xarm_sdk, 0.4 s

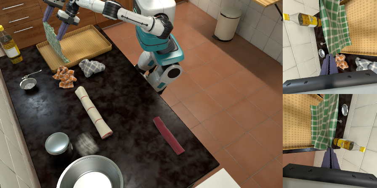R 734 -222 983, 60 22 -77, 73 26 63, 3. L 652 3 982, 60 23 -77, -72 -26 -64, 2. Base. Camera 474 1325 1897, -17 -62 -77, -97 26 0
right.set_servo_cartesian([733.8, -222.1, 982.9, 140.6, -0.3, 109.8])
right.set_gripper_position(18)
left.set_servo_cartesian([651.7, 2.6, 982.2, -140.4, 0.4, -69.9])
left.set_gripper_position(16)
base.move(0.0, 0.0, 0.0)

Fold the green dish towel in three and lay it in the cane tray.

right.set_servo_cartesian([758.8, -213.1, 954.3, 138.6, 0.0, 109.8])
right.set_gripper_position(3)
left.set_servo_cartesian([676.7, 11.9, 953.7, -138.6, 0.1, -70.0])
left.set_gripper_position(0)
